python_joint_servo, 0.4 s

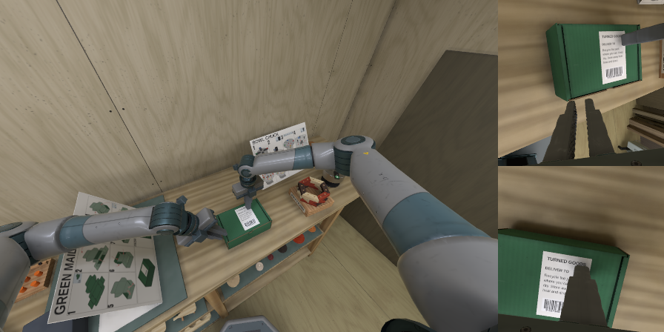R joints 80 19 -107 90 80 -70 51, 600 -50 96, 0 0 -100, 39 -92 0, 0. L joints 57 45 -85 133 49 -64 112, 446 68 150, 20 -46 -87, 34 -80 50, 14. Torso joints 902. Base. Camera 140 -7 774, 74 -8 -67, -10 -99 0
right.servo_j([1.397, 0.324, -1.864, 1.564, 1.394, -1.220, 0.897])
right.gripper.move(0.000)
left.servo_j([0.988, 0.786, -1.488, 2.329, 0.849, -1.122, 1.963])
left.gripper.move(0.014)
torso.move(0.902)
base.move(0.000, 0.000, 0.000)

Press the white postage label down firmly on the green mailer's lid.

right.servo_j([1.439, 0.352, -1.847, 1.610, 1.424, -1.253, 0.901])
right.gripper.move(0.040)
left.gripper.move(0.054)
